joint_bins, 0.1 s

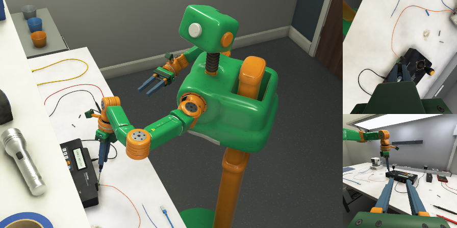R joints 29 78 -64 128 2 22 -122, 316 -40 187, 32 94 -10, 94 -33 -9, 35. L joints 106 72 -104 119 -97 96 39, 329 304 134, 7 23 -97, 13 96 24, 12. Torso joints 781. Camera -226 1249 1353, 23 -70 -68, -94 -35 4

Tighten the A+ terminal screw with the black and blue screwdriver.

128 128 128 128 128 128 128 111 128 128 128 128 128 128 129 0 128
